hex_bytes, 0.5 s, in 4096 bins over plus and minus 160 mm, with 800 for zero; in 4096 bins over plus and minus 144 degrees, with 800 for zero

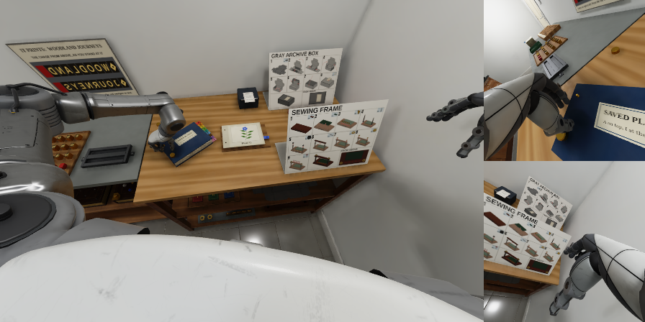R 528 311 283, 0 100 0, 16 0 99, 104, tips 9 -10 133, 25 112 135, 7 113 135, -11 113 131. L -363 623 469, 0 100 0, 100 0 0, 33, tips 15 -26 134, 26 -75 135, 7 -76 135, -11 -44 71. Base. Head 9 57. Camera 1565, 0 84 54, 100 0 0

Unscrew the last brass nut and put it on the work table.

8008008008008008000008008008008008008008008008008008008007EB7EF8087FC804B5FAFB800800800800800800800800800800800800800800800800800
